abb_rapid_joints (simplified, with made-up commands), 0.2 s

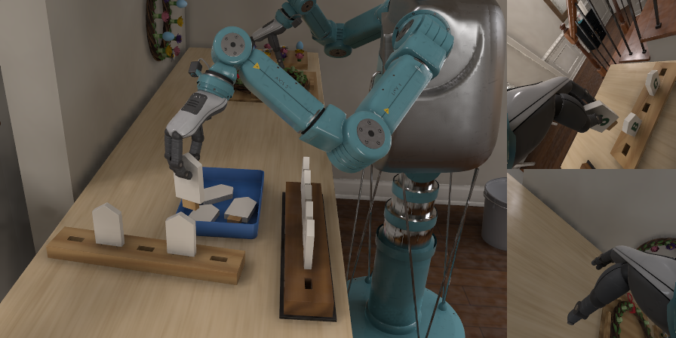R joints 54 38 -36 128 38 -107 51, 479 -197 203, 0 0 -100, 100 0 0, 96, tips 15 -12 123, 21 106 124, 4 106 125. L joints 40 56 1 95 22 -108 53, 476 586 226, 1 0 -100, -42 -91 0, 7, tips 16 -35 124, 24 -58 125, 3 -57 124. Torso joints 295. Base. Camera 206 1412 658, 16 -88 -45, -98 -19 2
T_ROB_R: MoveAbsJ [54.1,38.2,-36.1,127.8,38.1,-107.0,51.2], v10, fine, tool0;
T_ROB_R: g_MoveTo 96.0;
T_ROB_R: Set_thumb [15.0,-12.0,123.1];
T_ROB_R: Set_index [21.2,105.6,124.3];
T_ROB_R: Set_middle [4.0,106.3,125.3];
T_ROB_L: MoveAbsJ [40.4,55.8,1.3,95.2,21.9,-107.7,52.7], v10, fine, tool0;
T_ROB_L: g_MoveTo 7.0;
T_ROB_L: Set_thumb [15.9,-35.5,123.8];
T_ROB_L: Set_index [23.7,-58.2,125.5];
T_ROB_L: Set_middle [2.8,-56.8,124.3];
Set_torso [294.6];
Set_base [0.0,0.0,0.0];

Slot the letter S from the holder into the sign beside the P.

T_ROB_R: MoveAbsJ [54.1,38.2,-36.1,127.8,38.0,-107.1,51.2], v10, fine, tool0;
T_ROB_L: MoveAbsJ [18.7,59.7,23.2,105.5,34.2,-103.3,41.2], v500, fine, tool0;
T_ROB_L: g_MoveTo 0.0;
T_ROB_L: Set_thumb [18.2,-75.4,101.8];
T_ROB_L: Set_index [19.1,-35.1,114.5];
T_ROB_L: Set_middle [5.2,-39.6,114.3];
Set_base [0.0,0.1,0.0];
